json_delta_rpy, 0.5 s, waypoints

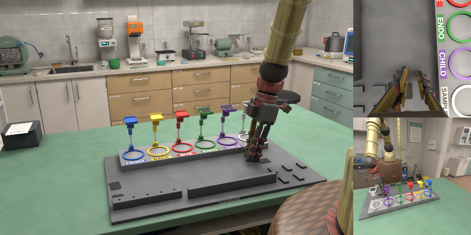R 567 -211 35, 4 22 -98, 98 -20 0, 22. Base. Camera -114 394 483, 84 -42 -34, -46 -89 -3

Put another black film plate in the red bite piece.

{"arm": {"position": {"x": -19.9, "y": -106.2, "z": -2.1}, "rotation": {"roll": -0.3, "pitch": 0.0, "yaw": 0.0}}, "base": {"forward": 0.2, "left": 0.0, "turn_left": 0.0}}
